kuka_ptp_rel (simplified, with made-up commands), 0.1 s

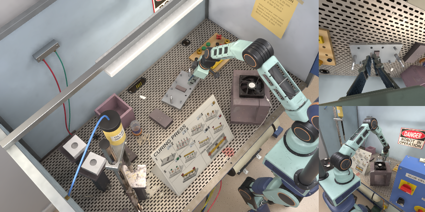R joints 0 49 -6 92 43 26 -70, 668 11 97, 35 19 -92, -50 86 -1, 9. Torso joints 375. Base. Camera -116 819 1746, 42 -30 -86, -70 -71 -9

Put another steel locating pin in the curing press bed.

PTP_REL {A1 0.41, A2 0.60, A3 0.56, A4 0.01, A5 0.23, A6 -0.67, A7 -0.53}
GRIP(0.2)
